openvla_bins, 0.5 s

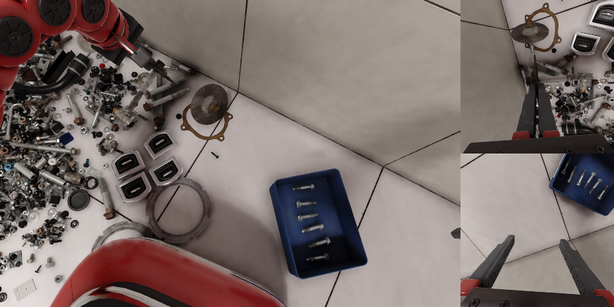R 399 168 446, 6 24 97, -52 -82 23, 80. L -176 -194 601, 15 5 99, -58 81 4, 3. Camera 728, 2 -29 -96

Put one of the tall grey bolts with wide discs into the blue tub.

128 128 128 128 128 128 255 199 186 111 117 143 175 0
